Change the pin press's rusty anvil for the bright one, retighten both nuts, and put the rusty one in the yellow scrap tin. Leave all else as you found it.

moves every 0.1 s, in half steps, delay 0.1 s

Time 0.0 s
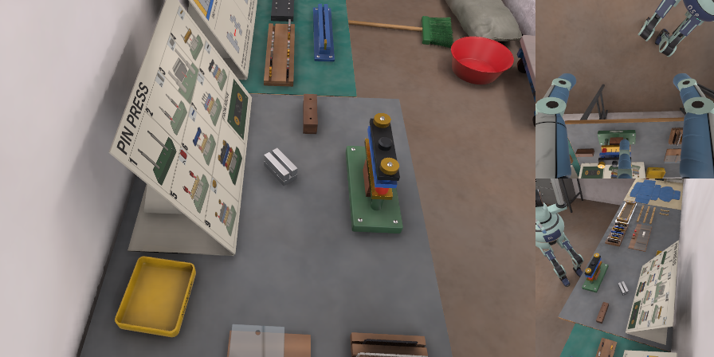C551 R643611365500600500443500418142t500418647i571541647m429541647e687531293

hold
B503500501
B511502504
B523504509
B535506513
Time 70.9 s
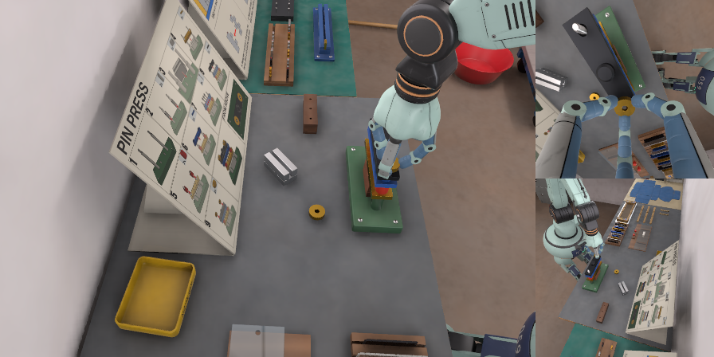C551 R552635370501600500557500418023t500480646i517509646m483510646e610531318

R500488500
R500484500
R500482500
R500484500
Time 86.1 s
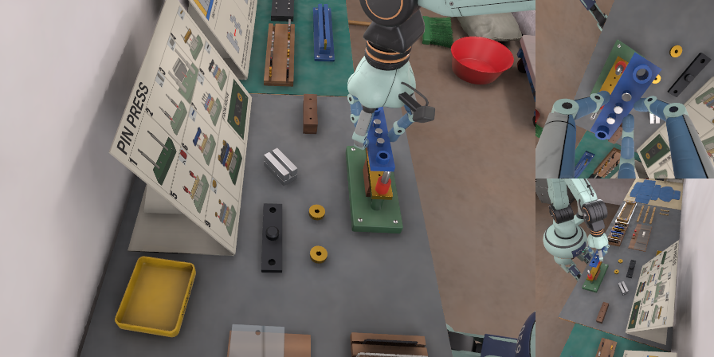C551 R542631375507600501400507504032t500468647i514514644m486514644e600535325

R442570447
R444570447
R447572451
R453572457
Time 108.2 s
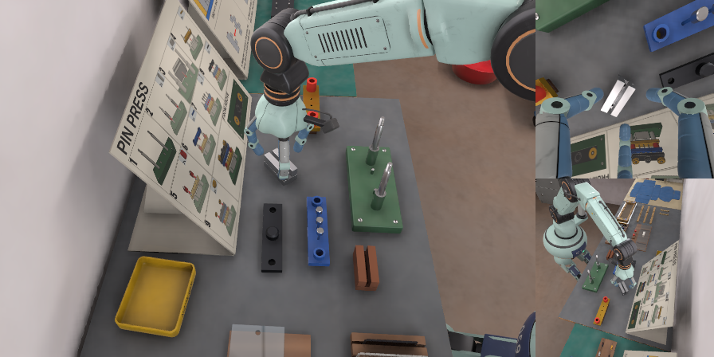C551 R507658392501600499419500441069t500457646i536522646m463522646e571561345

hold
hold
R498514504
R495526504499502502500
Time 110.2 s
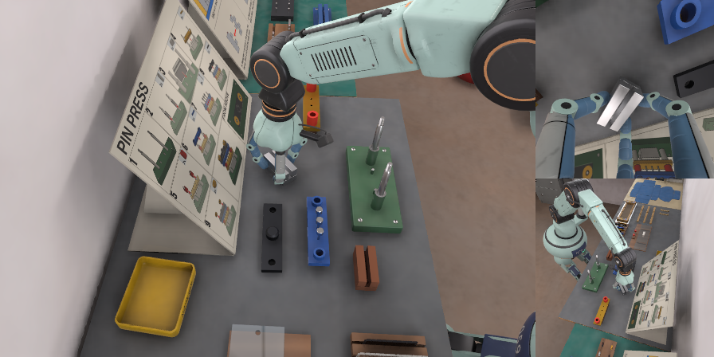C551 R506667394500600500419500442031t500469646i515514643m485514643e569565347

Ri473477476m528476475
Rt500543474i484476484m516475483
Rt500541477i486475485m515474484
Ri487474485m514473484
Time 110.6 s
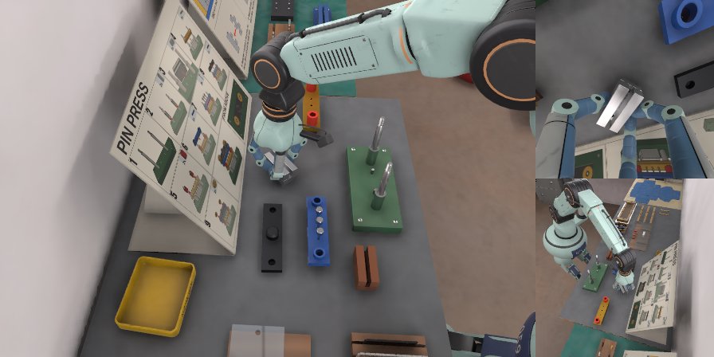C551 R506667394500600500419500442023t500470646i506513639m495513640e569565347

hold
Rt500541476i488473484m513472483
hold
R503496499i490472484m511471483
Rt500541475i491472485m510471484
hold
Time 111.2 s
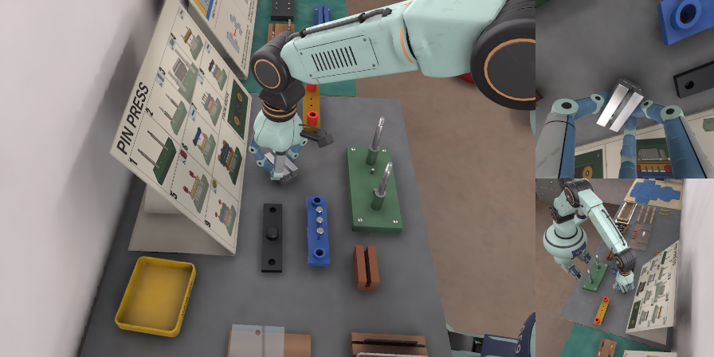C551 R507667393500600500419500442023t500469646i506512640m495512640e569564347

Rt500542475i492471486m508470485
Ri493471487m507470485
R500488500i494470487m506470485
R500470500
R513450498500502500500
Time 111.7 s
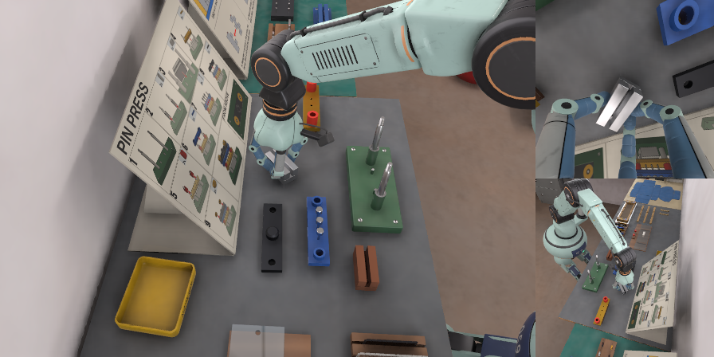C551 R506664393499600500419499442022t500469646i506512640m494512641e570563347

R533430493500508500500
R552422487500516500500
R568426482499524497500
R578432481499534497500t500543474i495471487m506470486
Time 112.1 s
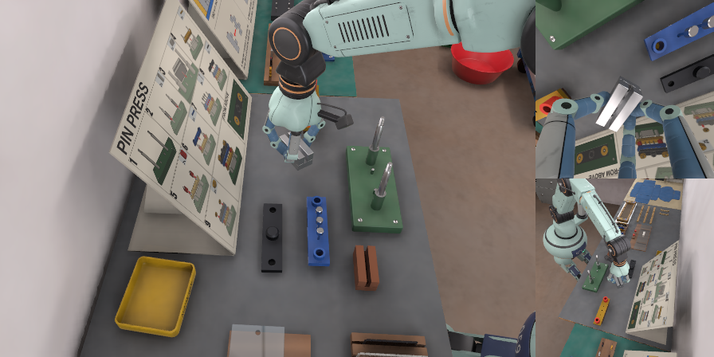C551 R517649391500600500412500452022t500469646i506512640m494512641e580551341

R586436480500542500500
R590438480500546500500
R591444478499546497500
R586452478499542497500
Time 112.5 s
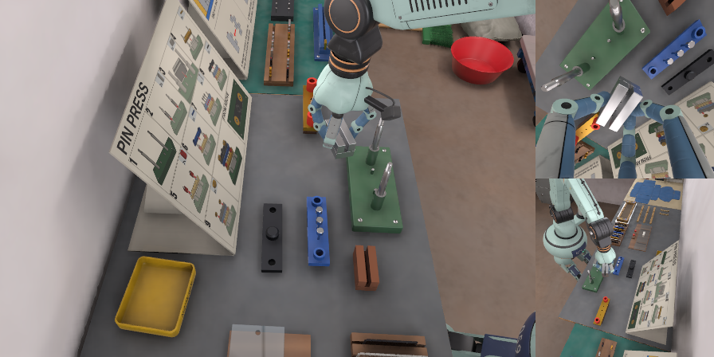C551 R536636387499600500401499483022t500469646i506512641m494512641e595539332

R580460482498536499500
R562476486498526499500
R541496490499516497500t500543473
R522504496499508497500
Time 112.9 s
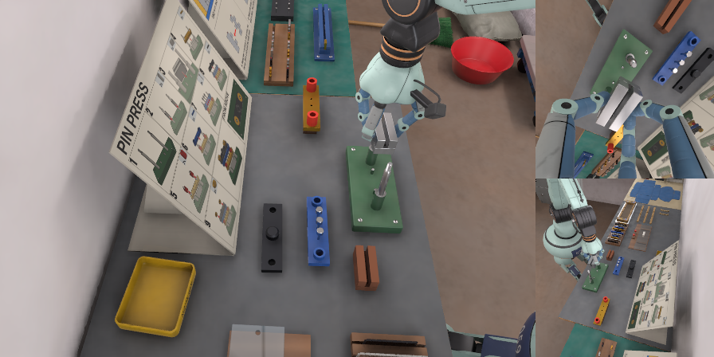C551 R550632383499600500400499503022t500469646i506512641m494512641e604534325

R510502498
R503498499
hold
hold
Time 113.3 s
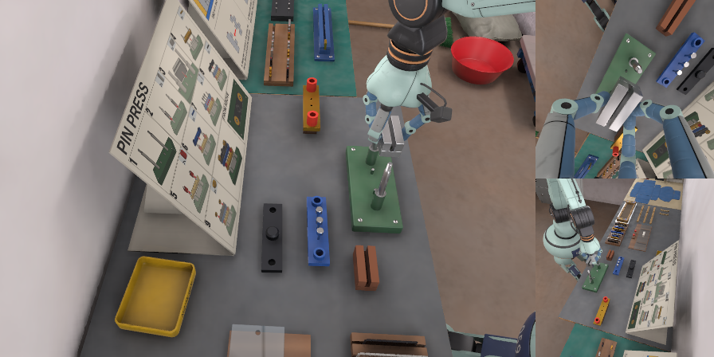C551 R551632383500600500400500505022t500469646i506512641m494512641e605534324

R498514499501502498500
R497532501499502497500
R497552501499502497500t500544472i496471488m505470487
R497566501
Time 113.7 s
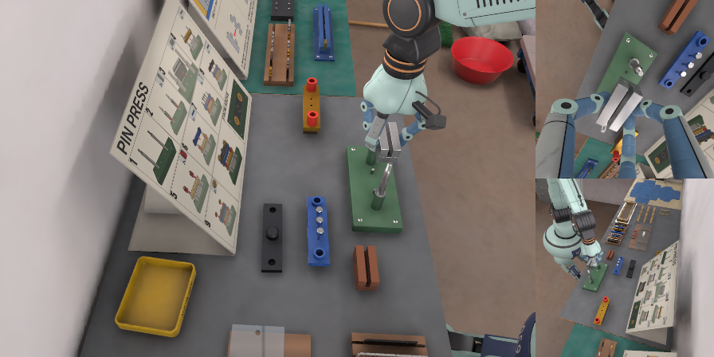C551 R551639383501600499400501506022t500469646i506512641m494512641e602535327

R500572500
R500566500
R501552498
R501534498
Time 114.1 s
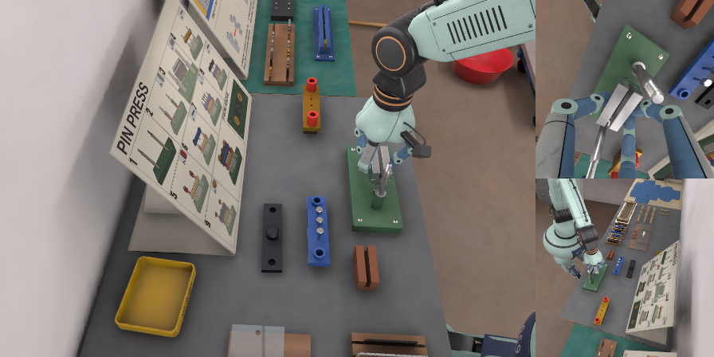C551 R551654383501600499400501506022t500469646i507512641m494512641e597539332

R501516498
R500502500
hold
hold
hold
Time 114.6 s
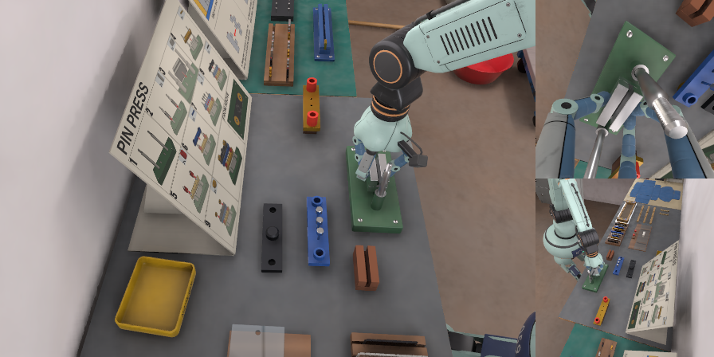C551 R551657383501600499400501506022t500469646i507512641m494512641e596539333

R500498500498498499500
R500502500
R500508500
R500512500
R500512500
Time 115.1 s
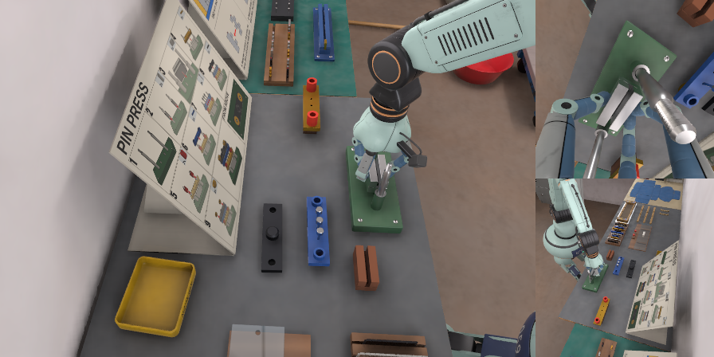C551 R551658383501600499400501505022t500469646i507512641m494512641e595540334

R500510500
R500508500
hold
hold
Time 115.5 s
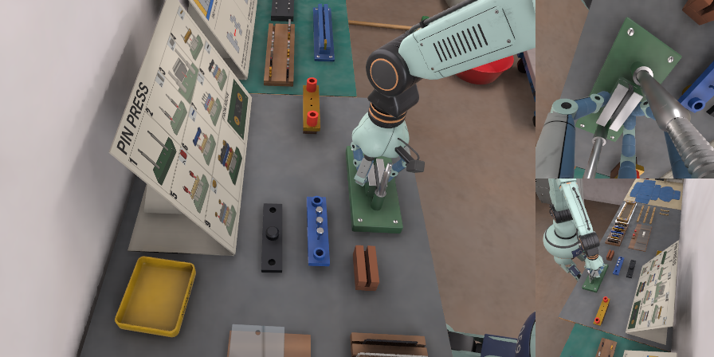C551 R551661383501600499400501505022t500469646i507512641m494512641e594541335

hold
R500502500t500535481i495478491m505477490
Rt500513496i497495498m503494498
Rt500499500i501501500m499501500
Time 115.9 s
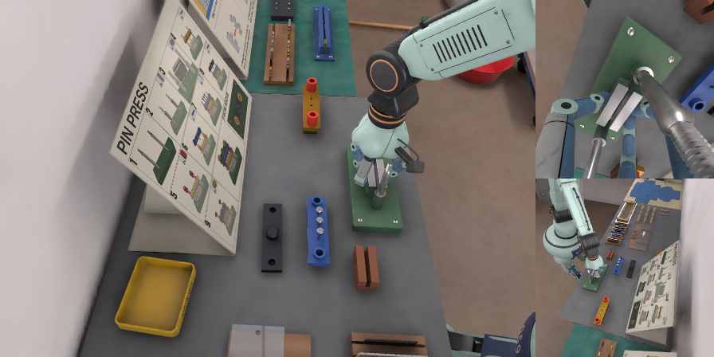C551 R551661383501600499400501505023t500468646i507512641m494512641e594541335

Rt500497500i503501500m497501500
Rt500495500i505502501m495502501
Rt500484500i525510504m474511504
R503500499t500484500i531513504m468514504
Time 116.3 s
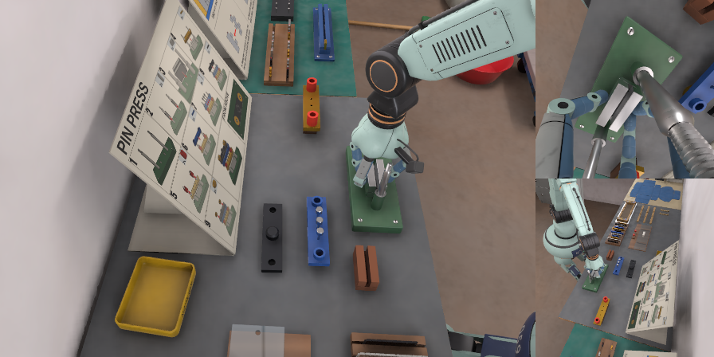C551 R551661383501600499400502505038t500461647i514516643m486516643e593541335

Rt500493500i523507503m476507503
Rt500504500i510501501m489500501
Rt500506500
Ri501499501
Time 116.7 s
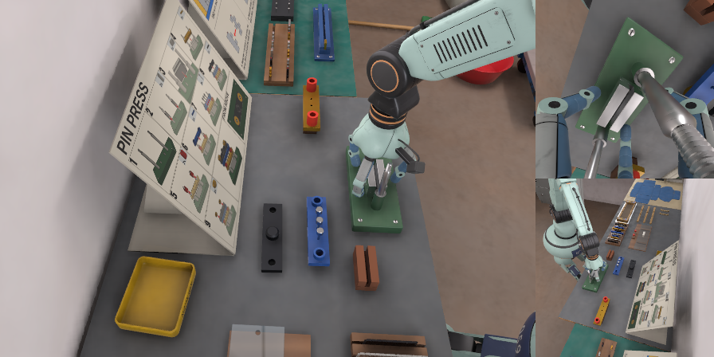C551 R551661383501600499400501505070t500456647i536522646m463522646e594541335

hold
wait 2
R500478500
R500452500
R500426500
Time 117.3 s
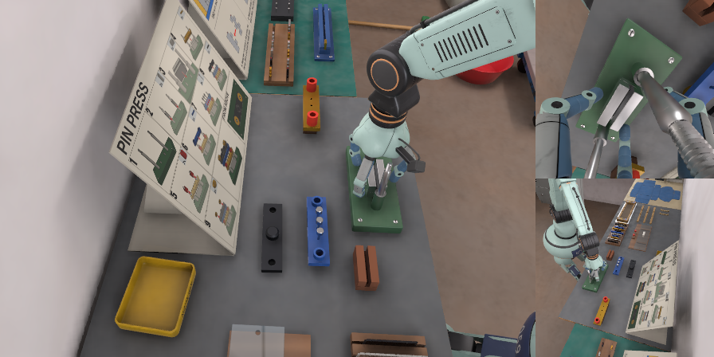C551 R551658383501600499400501505070t500457647i537522647m463522646e596539333

R498402499
R498390499
R500394500
R495412509
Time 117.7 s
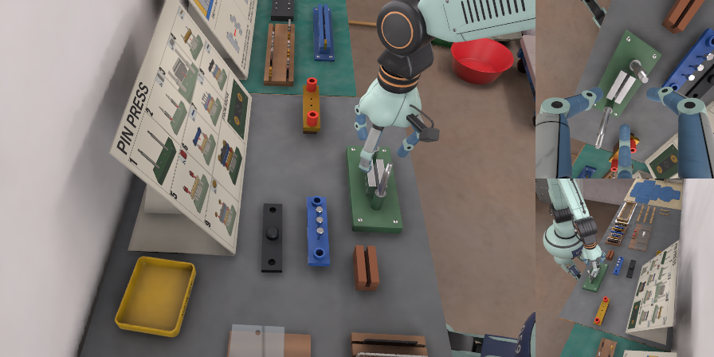C551 R551637383501600499400501505070t500457647i537522647m463522646e603534326

R489442521t500501500i499499500m501499500
R475476548500500500500m501500500
R464508571
R455532589
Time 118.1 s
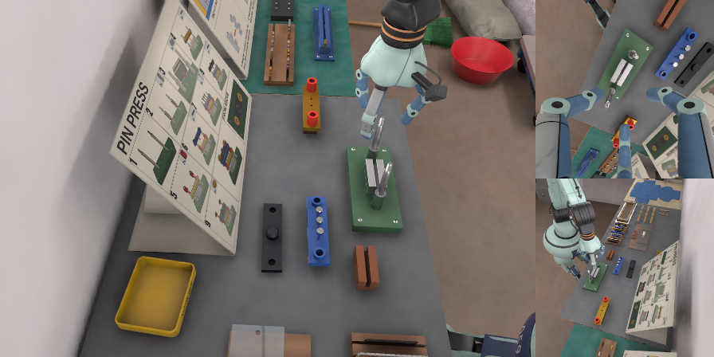C551 R547626390501600499400501505069t500458647i537521647m463521646e599537331

R449544595t500501500i499499500m501499500
R448552597
R448556597504500502500
R451560596
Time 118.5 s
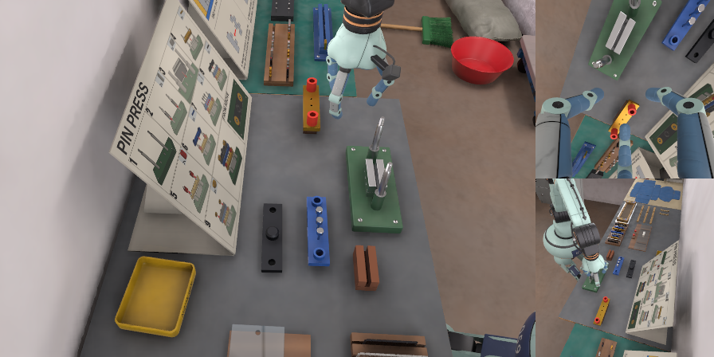C551 R536636411502600498400502505067t500458647i536521647m464521646e587551349

R454560591t500501500i498499500m501499500
R458558579i499500500
R465556565
R475550546
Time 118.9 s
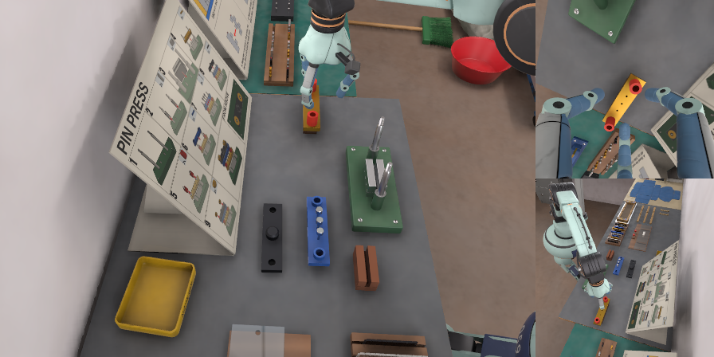C551 R526648430501600499400501505065t500459647i535520647m465520646e578571364

R486538526i501500500
R493520512
hold
hold
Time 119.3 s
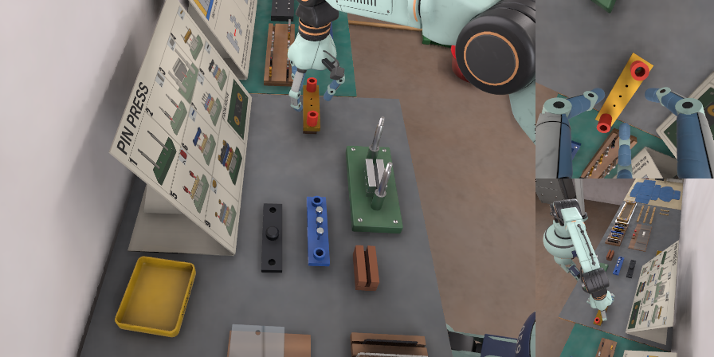C551 R524655435501600500400501505065t500459647i535520647m465520646e576577368

hold
R500514500501498503500
R501526498
R501526498
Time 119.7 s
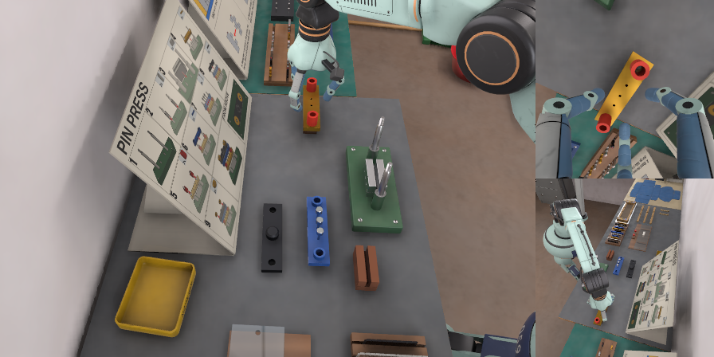C551 R524657435500600500400500504065t500459647i536520647m465520646e576577367

R498524499
R499520502
R500518500
hold
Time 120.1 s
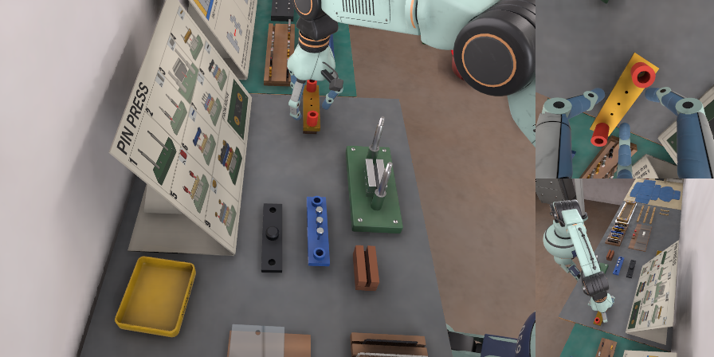C551 R524662435500600500400500504065t500459647i536520647m465520646e576578368

hold
R500500500
Rt500512500i489494500m510494500
hold
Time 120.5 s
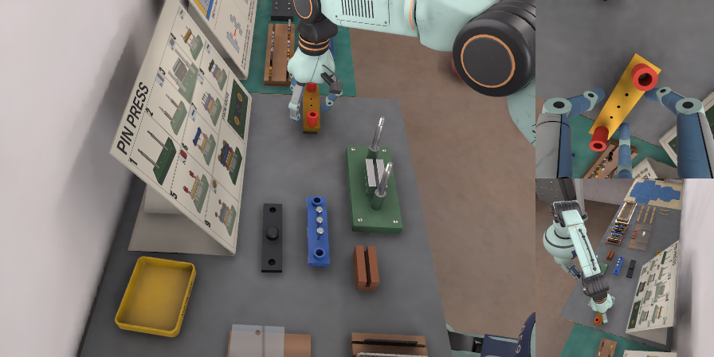C551 R524663435500600500400500504061t500462647i534519647m467519646e576578368

Rt500512500i489494500m510494500
Rt500499499i489494499m507496500
Rt500498499i489493499m498501500
Rt500509497i495495497m506496497
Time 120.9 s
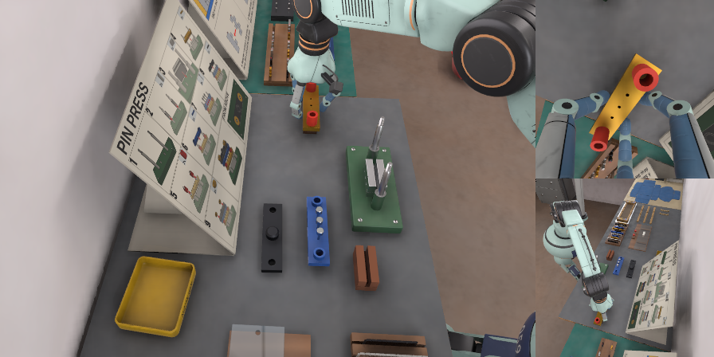C551 R523663434500600500400500504044t500465647i522514647m475515647e576578368

Rt500516496i490492494m512492494
Rt500520494i487490491m518489492
Ri487489492m513490494
Rt500518494i490488494m508490496
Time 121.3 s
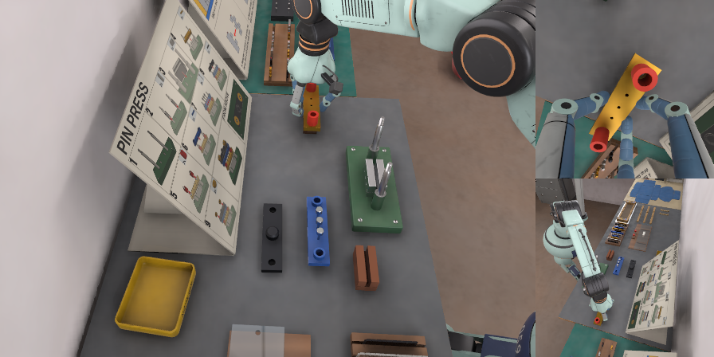C551 R524663435500600500400500504034t500468647i516514644m484514644e576578368

Ri494489496m504490497
Ri494488496
hold
R500498500499500497500i495487496m503489497
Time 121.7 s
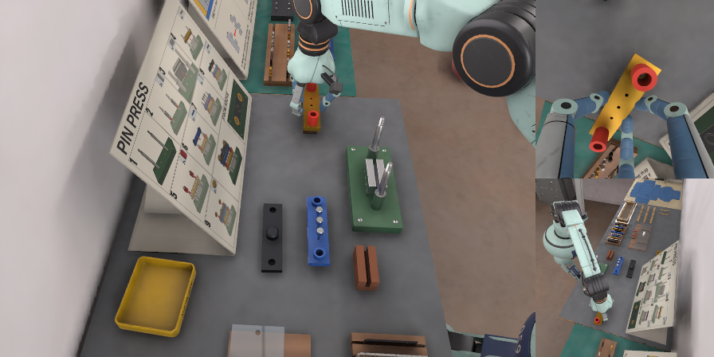C551 R524663434500600500400500504034t500468647i516514644m483514644e576578368

R497496501500500491500
R497486501498500490500
R500472500
R504458493501500498500t500519493i497487496m503489497
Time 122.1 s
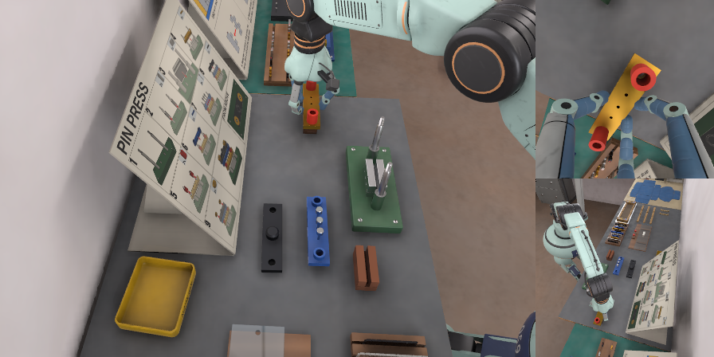C551 R523660435505600499400505504034t500467647i515514644m483514644e574581369

R509446482
R518442466
R528442447i498486496m502489497
R537440431
